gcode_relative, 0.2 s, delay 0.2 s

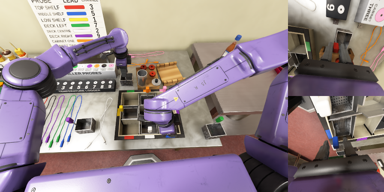R 260 -142 127, -2 -39 -92, 100 -6 0, 46. L 610 57 122, 0 0 -100, 100 -10 0, 25. Base. Head -6 57. Camera 120 -7 621, 54 -5 -84, -10 -100 0

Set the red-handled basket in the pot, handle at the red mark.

T1 G91 G1 X-0.3 Y0.0 Z12.9
T2 G91 G1 X-1.3 Y0.2 Z13.7 A0.0 B0.0 C0.0 S0.0
